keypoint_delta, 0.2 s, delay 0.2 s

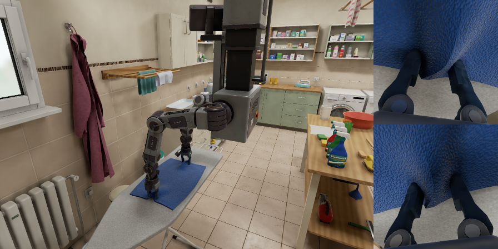R -10 765 1311, 0 100 0, -89 0 45, 28. L -187 765 959, 0 100 0, 89 0 -45, 29. Base. Camera 1664, 0 35 94, 100 1 0

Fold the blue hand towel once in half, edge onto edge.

R499503498485501508517501491 L502503501484501509515501493 B500500500
